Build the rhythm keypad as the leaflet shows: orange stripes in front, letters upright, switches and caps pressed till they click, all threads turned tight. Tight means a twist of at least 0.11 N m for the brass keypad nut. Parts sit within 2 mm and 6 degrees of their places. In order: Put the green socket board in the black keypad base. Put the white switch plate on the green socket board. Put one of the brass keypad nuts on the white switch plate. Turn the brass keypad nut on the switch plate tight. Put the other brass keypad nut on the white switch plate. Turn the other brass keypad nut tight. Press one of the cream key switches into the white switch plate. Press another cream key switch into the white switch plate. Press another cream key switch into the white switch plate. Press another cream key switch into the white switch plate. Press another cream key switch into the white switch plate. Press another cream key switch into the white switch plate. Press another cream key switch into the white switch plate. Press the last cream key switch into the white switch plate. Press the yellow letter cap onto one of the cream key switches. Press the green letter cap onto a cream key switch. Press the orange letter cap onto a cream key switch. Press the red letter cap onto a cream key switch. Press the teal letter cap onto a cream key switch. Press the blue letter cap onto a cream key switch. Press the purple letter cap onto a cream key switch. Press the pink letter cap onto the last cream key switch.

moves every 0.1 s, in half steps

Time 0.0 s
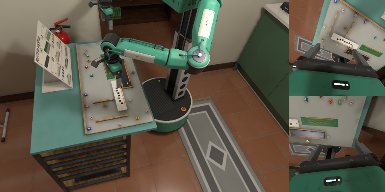C552 R446703562500600499449500586110e455663653 L471696430501600500447501585110e567647416

R503500500 L504500501
B502503503
B506510512
B511519524
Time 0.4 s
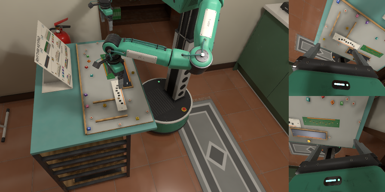C552 R447703558500600499447500585110e454663649 L474696426501600499446501584110e569647413

B516529537
R494504508 L501498508
hold
hold
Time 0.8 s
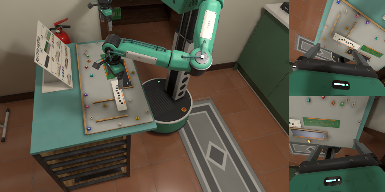C552 R446703559500600499447500585110e454663650 L473696427501600499446501584110e569647413

hold
hold
R498504496
L503502500
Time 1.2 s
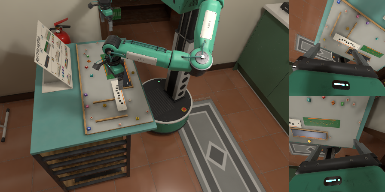C552 R446703558500600500447500585110e454663650 L473696426501600500446501584110e570647413

hold
R506500499
hold
R503500500 L506502499
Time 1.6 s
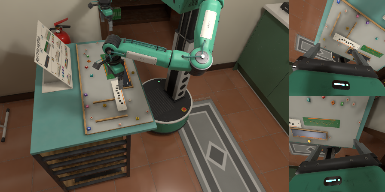C552 R446703559500600499447500585110e454663650 L473696426501600500446501584110e569647413

hold
L503500500
hold
hold
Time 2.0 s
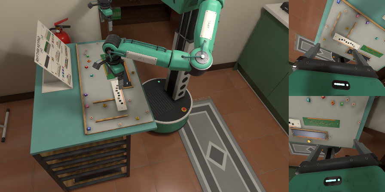C552 R446703559500600499447500585110e454663650 L473696427501600500446501584110e569647413

B501504500
B503516500
B505531500
B507543500
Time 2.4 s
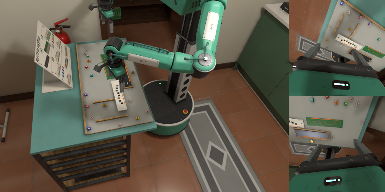C552 R449703551500600499447501585110e457663643 L476695419501600499446501584110e572647407

B508549500
B507549501
B506541501
B505527500
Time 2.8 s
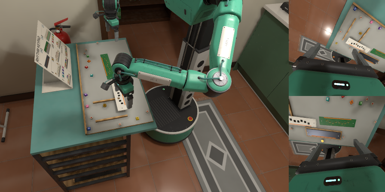C552 R458702530500600500447499585110e465663625 L486697397500600501446500584110e581647388

B503512501
B503506507
B506509519
B509515532
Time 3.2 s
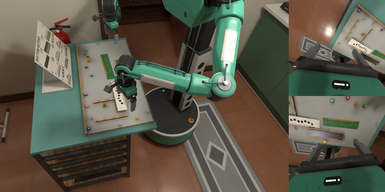C552 R458703524500600499444501583110e464661620 L490695393501600499443501582110e586647382

B512522543
B516528555
B518532563
B519534568
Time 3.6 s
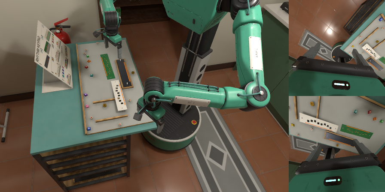C552 R464703486500600499430501571110e453662583 L520695363501600499429501570110e613647371

B520536571
B521536572
B521535570
B519533565
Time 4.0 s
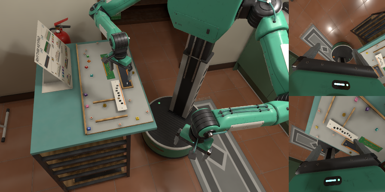C552 R480703440500600500416500554110e448663533 L561697332501600501415500553110e649647363

B517529558
B514524548
L500498510 B510518536
B506512522
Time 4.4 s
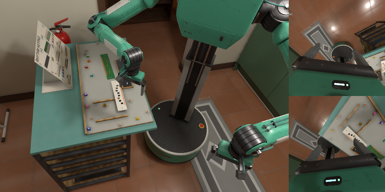C552 R494703417500600500410500543110e450662501 L589696321500600500409500541110e675647362

B502505510
hold
hold
hold
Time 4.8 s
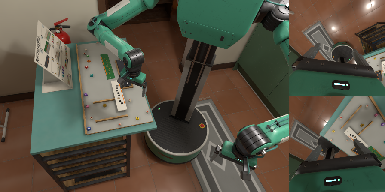C552 R495703416500600499409501542110e452662497 L591696321501600500409501541110e679647362

hold
hold
hold
hold
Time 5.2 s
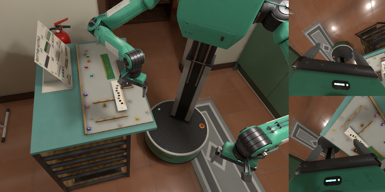C552 R495703415500600500409500542110e452663496 L591696320501600500409501540110e679647362

hold
R503500502 L503500502
hold
hold
hold
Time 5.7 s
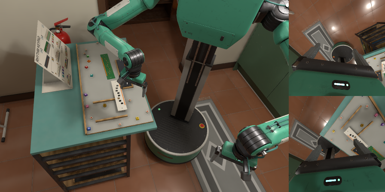C552 R495703416500600500409500542110e452663496 L591696320501600500409501541110e679647362

L503502502
R506500502
R508500503
hold
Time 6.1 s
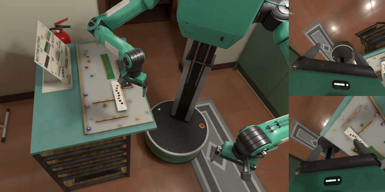C552 R495703416500600500409500542110e452663496 L591696321501600500409501541110e679647362

hold
hold
R504502501
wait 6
R500506513500508500500
R493512530500518500500
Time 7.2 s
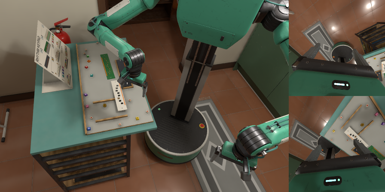C552 R495703417500600500410500544110e451662497 L591696320501600500409501541110e679647362

R483520552500530500500
R475530572500542500462
R471534581500548500500
R468536584500552500500
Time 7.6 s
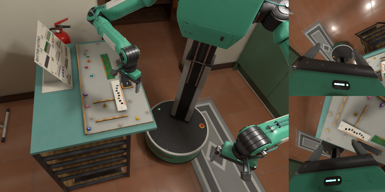C552 R489709431500600499427501569087e449656515 L591696321501600500409501541110e679647362

R468536584500552500500
R468536584502552501500
R467536586503552500500
R469536587501552498500
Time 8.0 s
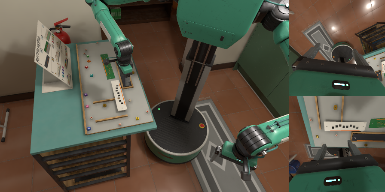C552 R481717450500600500460500592072e446639533 L591696321501600500409501540110e679647362

R469536587500552500500
R467536586502552501500
R467536586502552501500
R469536587500552500500
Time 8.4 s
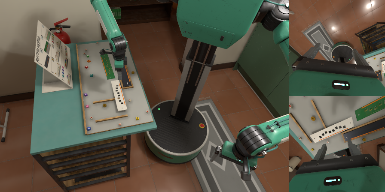C552 R473725469500600500500500600072e442616539 L591696321501600500409501540110e679647362

R468536589500552500500
R468536589502552501500
R469536590503552500500
R469536590503554500500
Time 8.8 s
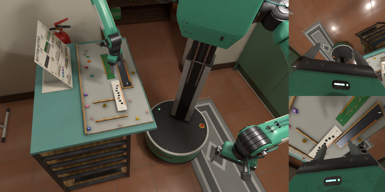C552 R465733488501600500539500592072e441601536 L591696320501600500409501541110e679647362

R471534591502554501500
R471534591502552501500
R471534591502552501500
R472534592503552502500
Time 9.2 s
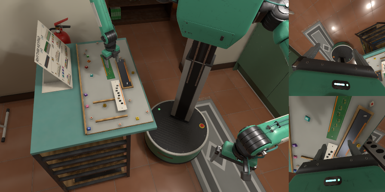C552 R457741507501600500572499569072e441598535 L591696320501600500409501541110e679647362

R475534592503552502500
R476536590502550501500
R483546578502542501500
R492554560502532501500
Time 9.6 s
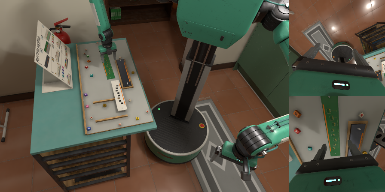C552 R450751524501600501592498539072e442603538 L591696321501600500409501541110e679647362

R504548538502518501500
R510536523500508503500
R516518515
hold
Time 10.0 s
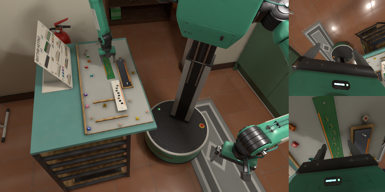C552 R448760528501600501595499530072e443611540 L591696320501600500409501541110e679647362

hold
hold
R514496511500500500500
hold
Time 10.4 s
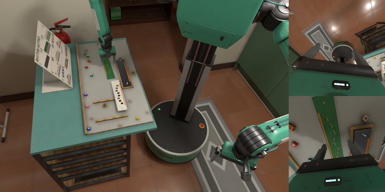C552 R448760528501600501595498530072e443611540 L591696320501600500409501540110e679647362

hold
hold
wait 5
R516480512
R515462514
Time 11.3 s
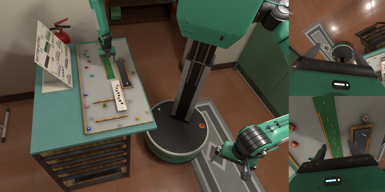C552 R448758528502600501595498530072e442610540 L591696321501600500409501541110e679647362

R513438513
R513422510
R514434511
R514458511
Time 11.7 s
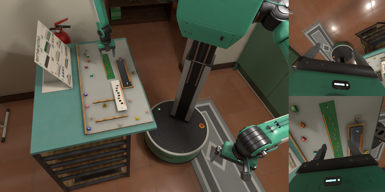C552 R448745528501600501595498530072e442596538 L591696320501600500409501541110e679647362

R512478511e499490494
R510492513
hold
hold
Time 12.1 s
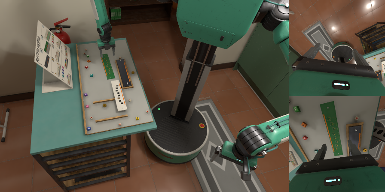C552 R448742528501600501595498530072e443593539 L591696321501600500409501541110e678647362

B500500502
B500500511
B500500528
B500500543
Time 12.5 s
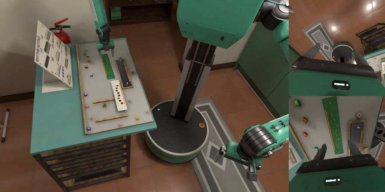C552 R446742522502600501594498534072e441594532 L598696321501600500407501537110e684647366

B500500549
B500500546
B500500533
B500500515
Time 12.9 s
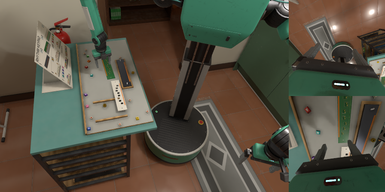C552 R444742502501600501589498546072e436593512 L620696321500600500403500524110e699647378

hold
hold
hold
hold
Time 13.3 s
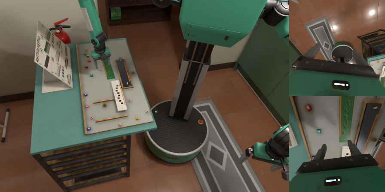C552 R443742501501600501588498547072e436593510 L620696322501600500403501524110e700647379

hold
hold
hold
hold
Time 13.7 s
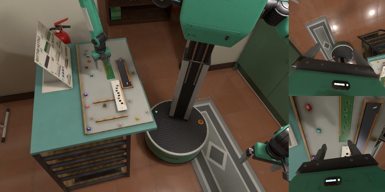C552 R443742501501600501588498547072e436593510 L621696322501600500403501524110e700647379

hold
R512498511 L503500502
L503500502
hold
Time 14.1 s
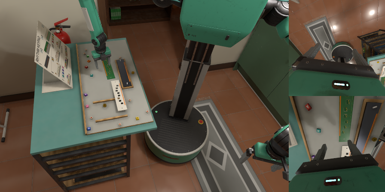C552 R443742501501600501588498547072e436593510 L621696322501600500403501524110e700647379

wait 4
R510498513
hold
R509498514
hold
hold
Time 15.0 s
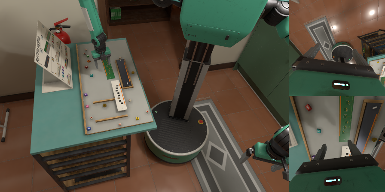C552 R443742501501600501588498547072e436593510 L621696322501600500403501524110e700647379

hold
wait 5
B500500495
B500500482
B500500465
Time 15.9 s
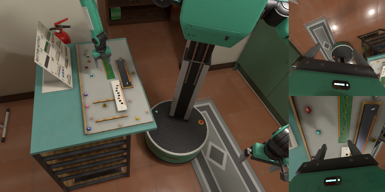C552 R444742504501600501590498544072e437593514 L617696321500600500403500526110e697647376

B500500450
B501499442
B501498441
B501498448
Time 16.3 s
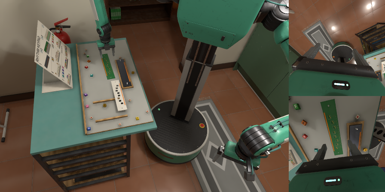C552 R448742530502600501596498529072e443594540 L589695321501600500409501541110e677647361

B501499461
B500500479
hold
hold
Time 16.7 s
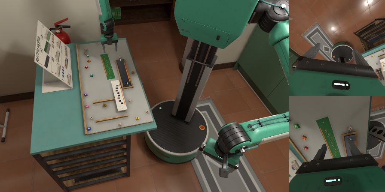C552 R451742541502600501598498522072e447593552 L576696322501600500412501548110e667647356

L503502502
hold
hold
hold
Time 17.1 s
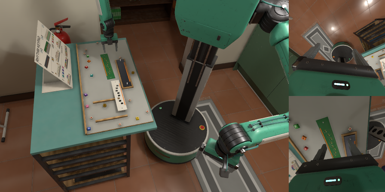C552 R451742541502600501598498522072e447594552 L576696322501600500412501548110e667647356

hold
L506500502
hold
hold
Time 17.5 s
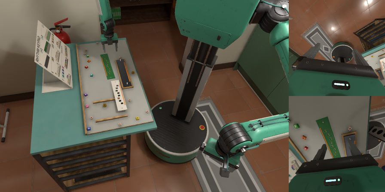C552 R451742541502600501598498522072e447593552 L576695322501600500412501548110e667647356

L502502501
hold
hold
hold
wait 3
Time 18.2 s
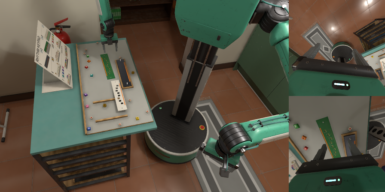C552 R451742541502600501598498522072e447593552 L576695322501600500412501548110e667647356

R511508506
R508518496499496502500
R503534482499494502500
R496550469500492503500
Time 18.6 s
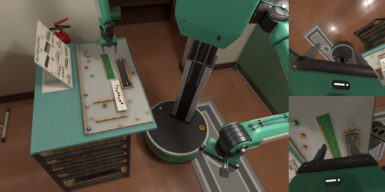C552 R450747537501600500597499524072e446598551 L576695322501600500412501548110e667647356

R494556465499490504500
R493552467498490503500
R497538475498492503500
R504522485
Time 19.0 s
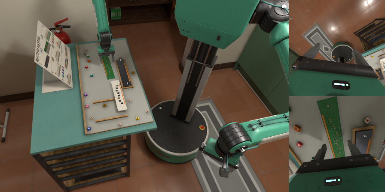C552 R445758529500600499595500531072e447611553 L576695322501600500412501548110e667647356

R509508494500498503500
hold
R510498503
hold
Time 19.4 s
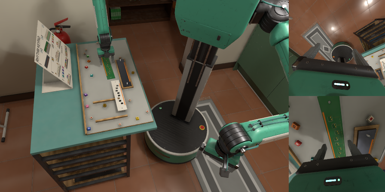C552 R445760528499600499595501532072e447613553 L576696322501600500412501548110e667647356

hold
hold
R509498504
hold
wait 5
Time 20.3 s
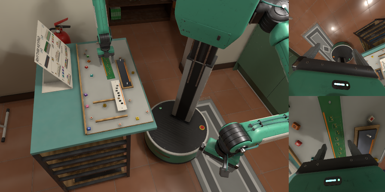C552 R445760528499600499595501532072e447613553 L576695322501600500412501548110e667647356

R512510504
R512524504500502503500
R512526504
R512522504500500503468
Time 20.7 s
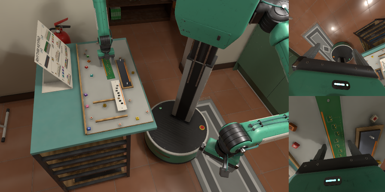C552 R445764528499600499595501531072e449618554 L576695322501600500412501548110e667647356

R512512504
hold
hold
R510496503
